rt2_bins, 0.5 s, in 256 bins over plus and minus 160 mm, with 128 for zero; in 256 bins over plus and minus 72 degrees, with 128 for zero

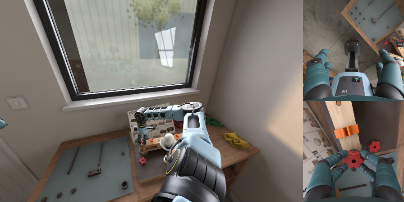R 389 -522 956, 0 0 -100, -46 89 0, 26, tips 19 -20 131, 19 22 131, -19 21 131, -19 -20 131. L 447 -22 1402, 0 0 -100, 0 -100 0, 112, tips 19 66 131, 19 -66 131, -19 -66 131, -19 66 131. Base. Camera 95 -85 1525, 41 -80 -44, -89 -46 0

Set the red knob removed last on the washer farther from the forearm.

0 128 128 129 128 128 27 230 128 128 128 128 128 128 128 128 128 128 128 128 128 128 128 128 128 128 0 128 128 128 128 128 128 128 128 128 128 128 128 128 128 128
